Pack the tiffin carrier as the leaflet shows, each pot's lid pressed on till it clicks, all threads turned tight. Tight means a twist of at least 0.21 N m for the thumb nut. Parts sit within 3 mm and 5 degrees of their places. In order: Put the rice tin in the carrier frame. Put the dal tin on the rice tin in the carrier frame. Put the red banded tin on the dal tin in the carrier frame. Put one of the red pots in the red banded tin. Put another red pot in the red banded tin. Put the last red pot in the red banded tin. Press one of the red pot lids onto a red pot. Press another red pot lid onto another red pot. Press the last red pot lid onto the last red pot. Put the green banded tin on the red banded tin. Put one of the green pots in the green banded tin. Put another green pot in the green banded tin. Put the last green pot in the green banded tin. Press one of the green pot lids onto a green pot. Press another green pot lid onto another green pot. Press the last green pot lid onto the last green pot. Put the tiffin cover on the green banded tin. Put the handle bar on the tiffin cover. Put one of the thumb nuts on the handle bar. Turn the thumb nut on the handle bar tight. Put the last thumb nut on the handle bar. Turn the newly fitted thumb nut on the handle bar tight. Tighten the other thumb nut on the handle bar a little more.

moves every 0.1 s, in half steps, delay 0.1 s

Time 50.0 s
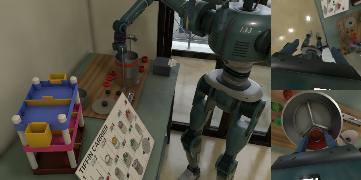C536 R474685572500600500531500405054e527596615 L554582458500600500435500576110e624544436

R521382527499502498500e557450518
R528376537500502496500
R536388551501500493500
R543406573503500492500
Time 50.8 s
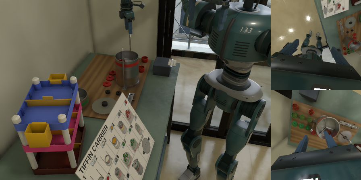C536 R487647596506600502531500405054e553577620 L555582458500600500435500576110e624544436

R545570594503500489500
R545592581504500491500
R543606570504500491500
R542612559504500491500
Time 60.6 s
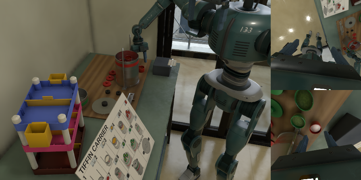C536 R503708605512597477588500547055e551604628 L554582458500600500435500576110e624544436

R503524501
R503546501
R503552501
R500540500
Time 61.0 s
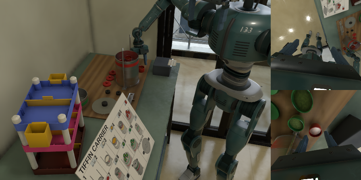C536 R503714605512597477588500547055e548606627 L554582458500600500435500576110e624544436

R500522500
hold
R501500502
hold
R501500502500500500485
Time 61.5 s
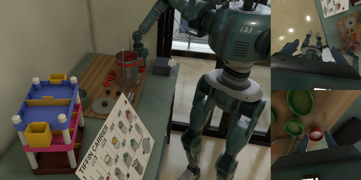C536 R503718605512597477588500547055e545608626 L554582458500600500435500576110e624544436

hold
hold
hold
R500496500
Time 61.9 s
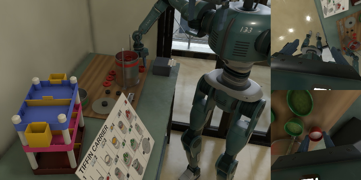C536 R504718605512597477588500547045e545608626 L554582458500600500435500576110e624544436

R501476497500500500495
R504448495
R514422488e556462511
R526404480e569456511
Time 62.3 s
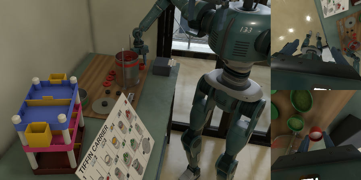C536 R504711604512597477588500547044e548605627 L554582458500600500435500576110e624544436

R533398472500498500500e571450506
R534398466e565448500
R529402456499494498500e554458496
R517404446497492499500e537468494
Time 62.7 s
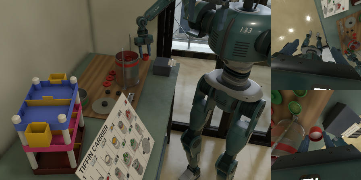C536 R511690598512597478588500548044e562595628 L554582458500600500435500576110e624545436

R497412434497490499500e513478495
R482420426499490498500e485488497
R460434419499488498500e453502497
R444450419497490499500e430514496
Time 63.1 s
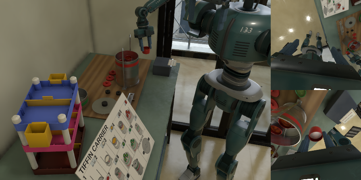C536 R510672585514597479584500555044e566590627 L554582458500600499435500576110e624544436

R425476426498490501500e407526490
R416496438500492500500e400534485
R423512457500492500500
R442516476
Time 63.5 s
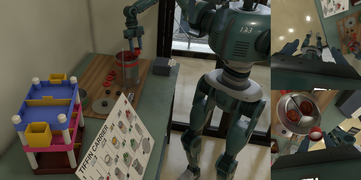C536 R495668571516597480580500560044e548594625 L554582458500600499435500576110e624544436

R469510489
hold
R500500500
hold
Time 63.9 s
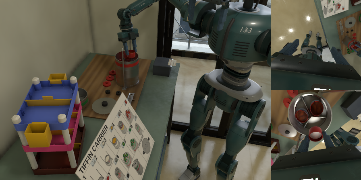C536 R489670568516597480579500561044e540598623 L554582458500600500435500576110e624544436

R500504500
R499518503
R498538505500498500500
R498560505
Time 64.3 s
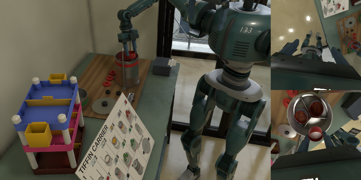C536 R489672569516597480579500561044e540598623 L554582458500600500435500576110e624544436

R499570503
R500556500
R500538500
R501524502
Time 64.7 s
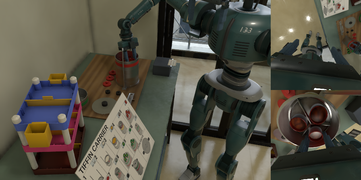C536 R489685569516597480579500562044e536600621 L554582458500600500435500576110e624544436

R500518500
R500510500
hold
hold
hold
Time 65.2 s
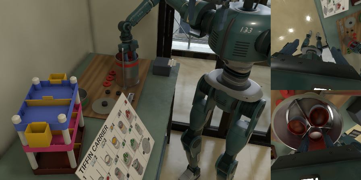C536 R489687569516597480579500562044e534600621 L554582458500600500435500576110e624544436

R500500500
hold
hold
hold
R500500500500500500510
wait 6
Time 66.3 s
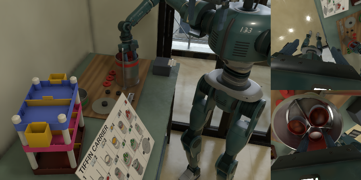C536 R489687569516597480579500562054e534600621 L554582458500600500435500576110e624544436

hold
R500492500
R500472500500502500500
R488450499503508501500
R462434497507522505500
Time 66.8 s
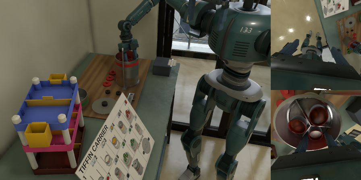C536 R489685569516597480579500562054e535600621 L554582458500600500435500576110e624544436

R431434493511538508500
R400446487516552510500
R385464479520560508500
R386486472522562507500
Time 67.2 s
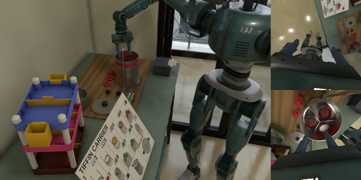C536 R476672568507599484592500540054e532601619 L555582458500600499435500576110e624544436

R398512470522560504500
R421544478522556502500
R443574491521554500500
R464602505522558500500
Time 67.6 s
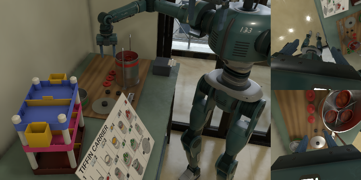C536 R455673562501600498600499498054e516613608 L554582458500600499435500576110e624544436

R481620515523560497500
R493624522520556496500
R500614522516544496500e480540461
R503588519510524497500
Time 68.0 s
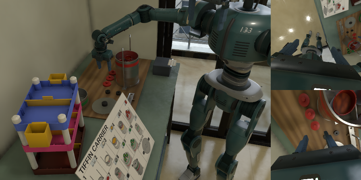C536 R450696564506599512590499457054e508624597 L554582458500600500435500576110e624544436

R504554512
R504526507
hold
hold
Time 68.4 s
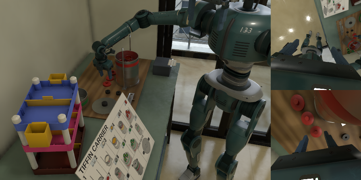C536 R451710567510598515585500447054e507629593 L554582458500600500435500576110e624545436

R498524501500500500473
R499546503
R501552502
R499540503
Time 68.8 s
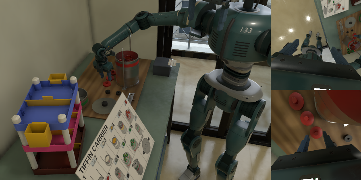C536 R450714567510598515585500447041e506631592 L554582458500600500435500576110e624545436

R500522500
hold
hold
hold
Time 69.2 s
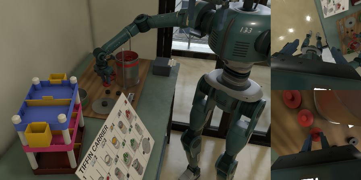C536 R450720567510598515585500447027e506633590 L554582458500600500435500576110e624545436

R500500500500500500472
hold
hold
hold
hold
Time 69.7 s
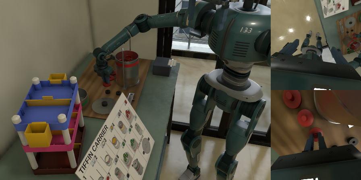C536 R450720567509598515585500447015e506633590 L554582458500600500435500576110e624545436

hold
R500496500
R498474501
R496446502
R496416505
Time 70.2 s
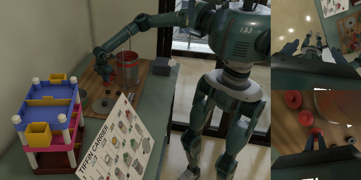C536 R450716567509598515585500448014e506632591 L554582458500600500435500576110e624545436

R494398505500502500500
R491388509
R493388508
R499388512
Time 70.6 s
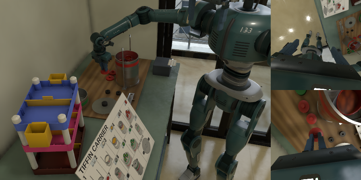C536 R449695569509598515585500447014e508624596 L554582458500600500435500576110e624545436

R511392517
R532402526
R556420534499500498500
R579446538
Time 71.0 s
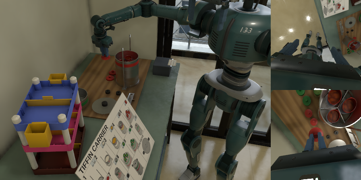C536 R453673573508598515585501447014e511617603 L554582458500600500435500576110e624545436

R597472542
R606494539499502498500
R605508533e584448553
R588518522e566462535
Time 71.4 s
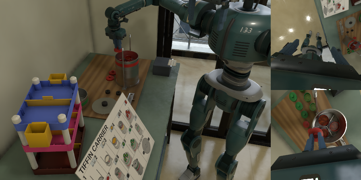C536 R473668582508598515585501447014e526605616 L554582458500600500435500576110e624545436

R565520511
R536514504
hold
hold
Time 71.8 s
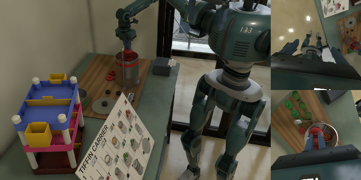C536 R484671584509598515585500447014e537598621 L554582458500600500435500576110e624545436

hold
hold
R495518496511500494500
R494534492522500486500
